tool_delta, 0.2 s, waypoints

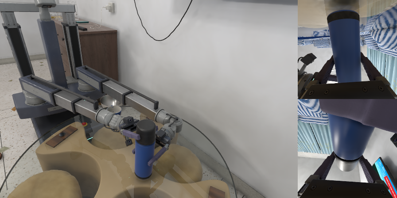R 16 417 469, 57 -41 -71, 78 -1 63, 72. L 8 539 464, -65 10 -75, 76 0 -65, 73. Camera 1097, 3 51 86, 100 -6 0

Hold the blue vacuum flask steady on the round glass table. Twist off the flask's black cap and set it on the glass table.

R499501501477499510490 L501499499503500500491
